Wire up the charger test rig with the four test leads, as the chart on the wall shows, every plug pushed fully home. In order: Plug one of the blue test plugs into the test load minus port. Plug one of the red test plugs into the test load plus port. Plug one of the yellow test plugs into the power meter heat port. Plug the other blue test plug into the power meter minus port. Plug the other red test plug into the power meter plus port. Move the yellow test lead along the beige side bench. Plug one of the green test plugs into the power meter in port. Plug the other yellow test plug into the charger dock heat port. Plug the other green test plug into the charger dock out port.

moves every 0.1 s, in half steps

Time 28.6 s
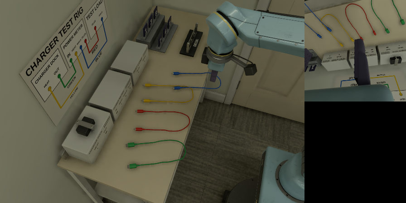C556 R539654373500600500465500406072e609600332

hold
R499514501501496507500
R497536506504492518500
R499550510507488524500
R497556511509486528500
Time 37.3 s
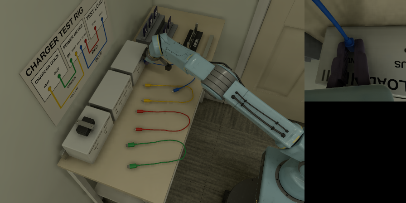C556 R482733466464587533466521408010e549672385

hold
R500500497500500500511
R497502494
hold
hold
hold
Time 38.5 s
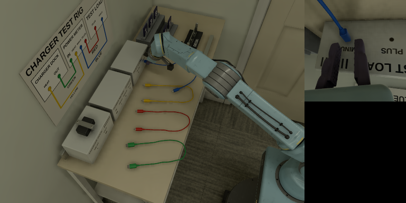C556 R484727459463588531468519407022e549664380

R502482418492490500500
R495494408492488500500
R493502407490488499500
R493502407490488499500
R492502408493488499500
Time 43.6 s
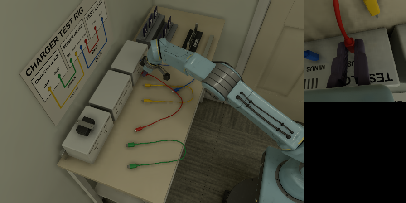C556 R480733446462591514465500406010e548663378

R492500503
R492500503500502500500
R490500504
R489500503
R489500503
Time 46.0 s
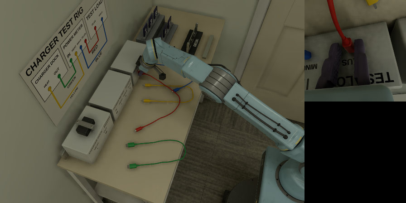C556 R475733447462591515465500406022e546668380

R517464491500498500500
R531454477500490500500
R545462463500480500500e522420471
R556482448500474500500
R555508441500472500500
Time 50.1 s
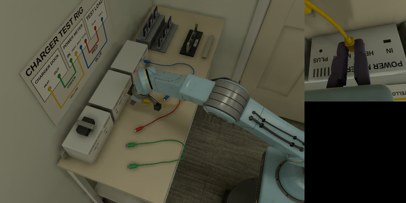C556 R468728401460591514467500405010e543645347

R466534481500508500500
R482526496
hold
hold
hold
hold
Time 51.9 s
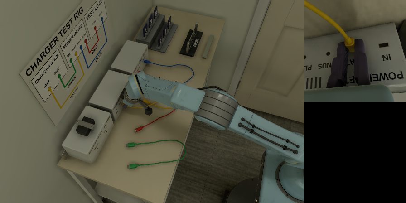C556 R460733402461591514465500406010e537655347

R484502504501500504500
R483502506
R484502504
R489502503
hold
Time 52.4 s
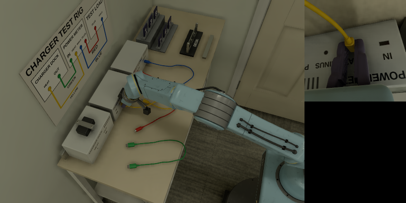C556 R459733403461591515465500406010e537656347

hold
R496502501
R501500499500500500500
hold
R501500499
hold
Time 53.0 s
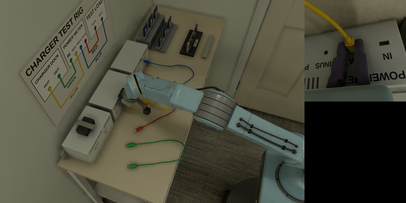C556 R459733403461591515464500407010e537656347

hold
R500500497500500500511
R499500496
hold
hold
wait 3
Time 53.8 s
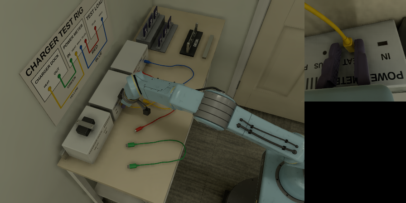C556 R459733402461591515464500407022e537656347

R507482496
R517466494500498500500e513470487
R533464501500486500500e523460503
R543476508500474500500
R548484514500466500500
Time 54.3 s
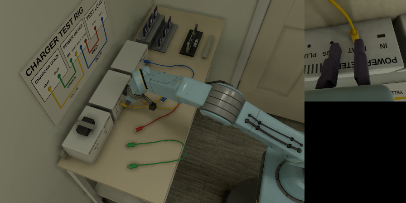C556 R465726402459591511474500403022e542647348

R548492514499462499500
R550498518499462499500
R551500519500462500500
R550502518500462500500
R550504518500462500500
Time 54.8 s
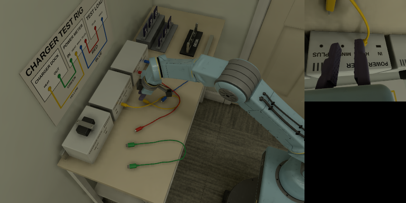C556 R479725407459591496510500401022e552640361

R550502521500462500500
R551502519500462500500
R550504518500462500500
R550506521499462499500
R550508521499462499500
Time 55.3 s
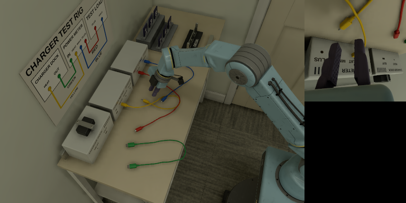C556 R491726412462591483542501409022e561638373

R548510519500464500500e520506531
R548512519500464500500
R547516518500462500500
R544520518500466500500
R541520515500470500500
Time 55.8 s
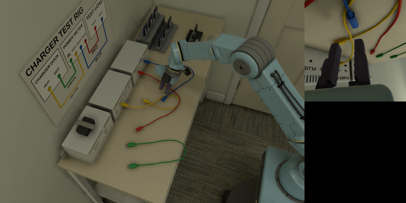C556 R505730418472591471573501432022e567641382

R524514510500482500500
hold
hold
hold
R491514492499504499496
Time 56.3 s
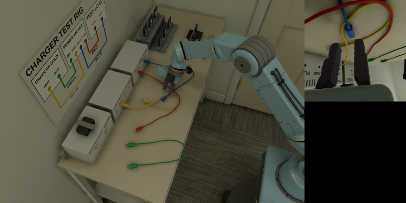C556 R508732419474591469578501437021e568642385

R484528485499506499500
R481534482
R486528486
R489522492
R491516494
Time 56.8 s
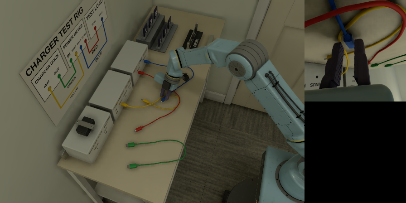C556 R504740415474591469577500436018e565646385

R494508497
hold
hold
R500500500501502499482
hold
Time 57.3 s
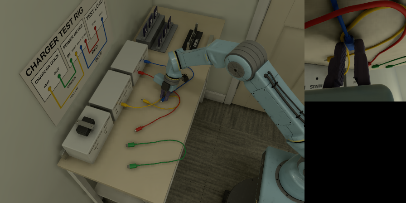C556 R504740415474592469576500435011e564646384

R500500500500500500500
hold
hold
hold
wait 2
R504486504
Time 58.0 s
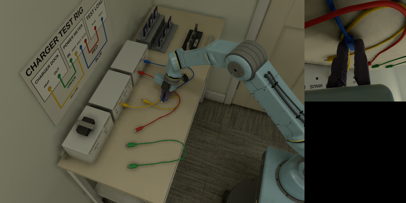C556 R504740415474591469576500435010e564646384

R506472508500502500500
R499462507501512501500
R487464499500524500500
R477466495500532500500
R473468496501534501500
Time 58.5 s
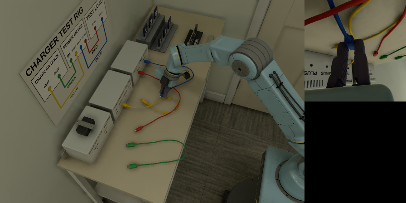C556 R502732416469591474565500424010e565641380

R470474493500534503500
R466478495499536501500
R462484493500534500500e476494465
R462488493501534501500
R460492492501534501500
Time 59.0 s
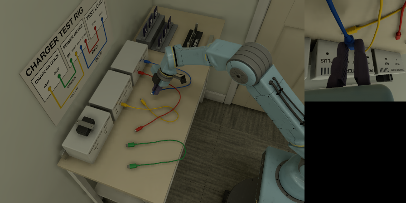C556 R492726414461591485537501407010e561638372

R460496495500534500500
R457500492500536500500
R459500491500536500500
R460500492501534501500
R460502495501534501500
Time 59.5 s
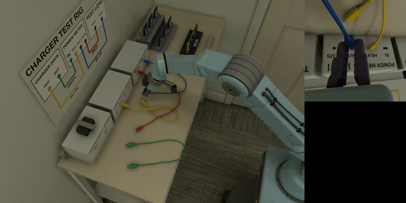C556 R481726412458591499504501400010e553639363

R459506496499534501500
R460508495500534500500
R462514499501534501500
R465518499501534501500
R469524503500526500500
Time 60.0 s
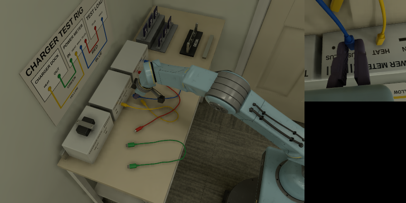C556 R471729411459590513471500404010e544647354

R475526503500514500500
R487518504
hold
hold
hold
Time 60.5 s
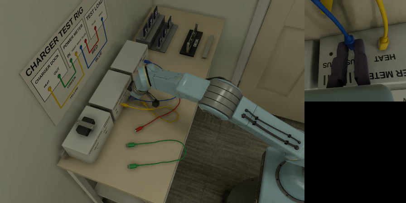C556 R467732412459590515465500406010e541651353

R496498501
R492498503499502499500
R490500504
R492500503
R492498503
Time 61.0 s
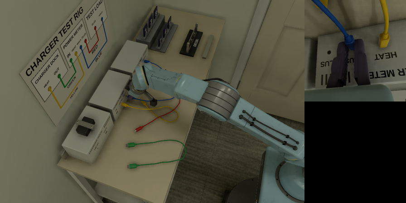C556 R465732412460590515464500407010e540654353

R490500504
R487502504501498501500
R486502506501498504500
R483502506
R483502506
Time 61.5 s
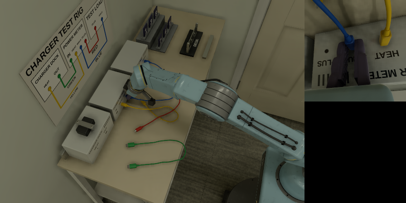C556 R463732413459590515465500406010e539656354

R487502504
hold
hold
R496502501
R501500499500500500500e499498493
R503500500
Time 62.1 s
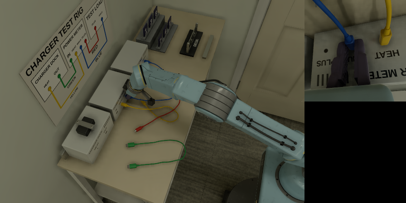C556 R463732413460590515465500406010e539656354

hold
hold
R500500497500500500511
R499500496
hold
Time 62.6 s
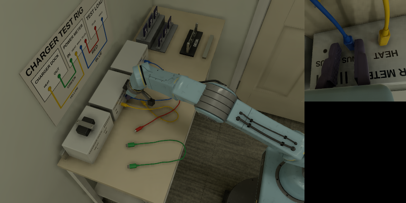C556 R463732413460590515465500406022e539656354

R499500499
hold
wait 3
R508482497
R517466491500498500500
R521466479500488500500
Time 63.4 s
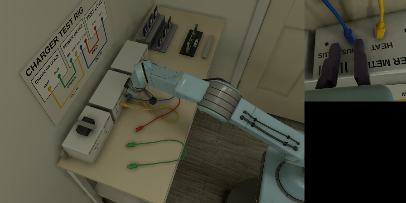C556 R465727411459590514467500406022e540652352

R524480464499476499500
R524490459500468497500
R524494456501464499500
R521500453500464500500
R522500455500464500500
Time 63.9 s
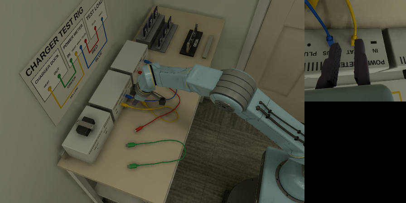C556 R472725399458591502497501400022e547641353

R519504455499464499500
R521506456499464499500
R521508456500464500500e514484503
R521510456500464500500e511488503
R519514457500464497500
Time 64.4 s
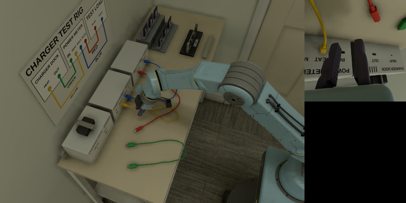C556 R477728387460591488531501405022e552636354

R521518459500464497500
R519522457499466499500
R518522464500472500500
R511512480500484500500
hold
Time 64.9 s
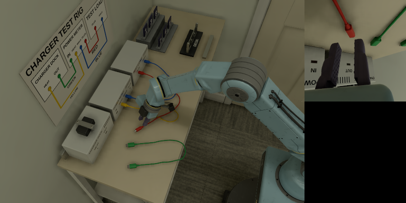C556 R482732379465591479553501415022e554635357

R500500500
hold
R499504499
R490516496500498500500
R482530493500496500500
R479536490
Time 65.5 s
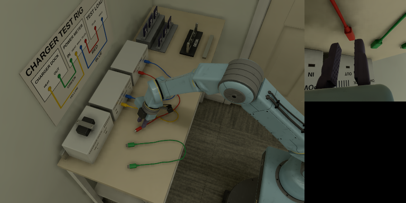C556 R480735378466591478554500416022e552638357

R483532492500498500500
R487524496
R492516500
R496510499
hold
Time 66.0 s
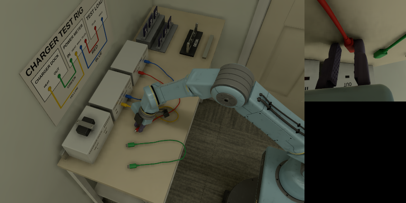C556 R476741377466591478555500417022e549643358

hold
R500500500500500500478
hold
hold
hold
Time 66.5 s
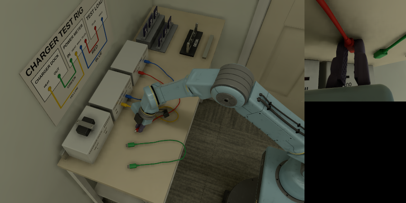C556 R476741377466591478555500416011e548643358

hold
hold
hold
hold
R506486503
R510470510500502500500
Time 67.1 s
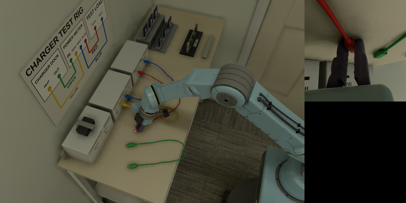C556 R476741377466591478555500416010e549642358

R507456518500514500500
R500452528500526500500
R496454538500530500500
R496464547500532500500
R496474552500534500500
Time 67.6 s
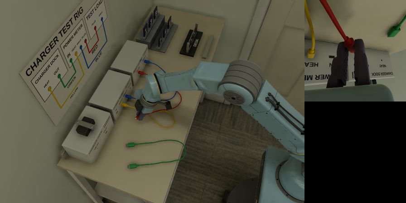C556 R477729386462591486535500406010e552637355

R496484558500534500500
R498494562500534500500
R498498562501534501500e487516502
R499500561501534501500e486518500
R498502562500534500500e484522504
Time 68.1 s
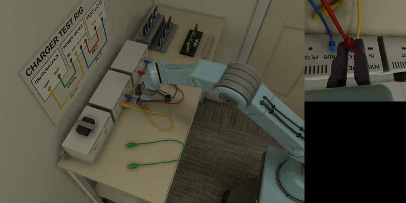C556 R476727402459591499502500400010e550640356

R498502562500534500500e485524507
R496502561500532500500e482528507
R492510559501532501500
R488520555501532501500
R483528540500524500500
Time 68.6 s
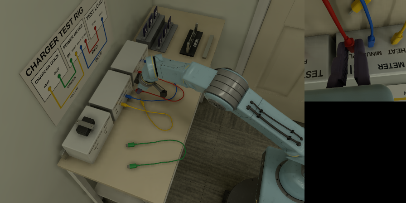C556 R474729419460591512471500404010e544649359

R482530524500516500500
R489520511
hold
hold
R500500500
hold
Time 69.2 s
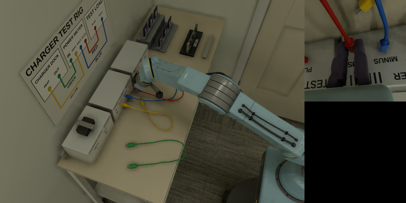C556 R471733422461591515465500406010e542655360

R496500501
R492500503
R490500504500500497500
R492498506
R492500503500500500500
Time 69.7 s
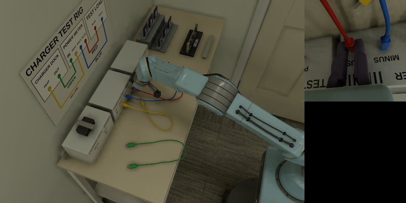C556 R469733423462591515465500406010e541657360

R490500504
R487500504500500503500
R486502506
R486502506
R483502506503498503500
